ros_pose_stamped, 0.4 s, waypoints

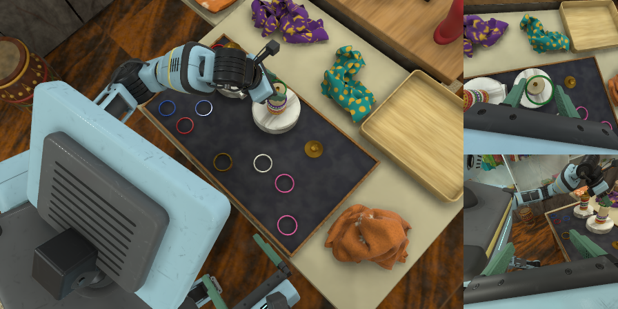R 304 -128 356, -3 92 -40, 100 2 -3, 110. L 647 167 204, 54 -15 -83, -27 -96 0, 57. Base. Camera 353 -151 1004, 11 29 -95, 80 -59 -9
right_pose: {position: {x: 0.3043, y: -0.1275, z: 0.3558}, orientation: {x: -0.592, y: -0.590, z: -0.374, w: 0.402}}
right_gripper: {position: 0.1100}
left_pose: {position: {x: 0.6468, y: 0.1666, z: 0.2040}, orientation: {x: 0.948, y: -0.130, z: 0.290, w: 0.038}}
left_gripper: {position: 0.0566}
base: {forward: 0.0000, left: 0.0000, turn_left: 0.000}

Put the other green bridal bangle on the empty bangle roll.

right_pose: {position: {x: 0.3042, y: -0.1275, z: 0.3558}, orientation: {x: -0.592, y: -0.590, z: -0.374, w: 0.402}}
left_pose: {position: {x: 0.6592, y: 0.1737, z: 0.1935}, orientation: {x: 0.946, y: -0.128, z: 0.296, w: 0.037}}
left_gripper: {position: 0.0468}
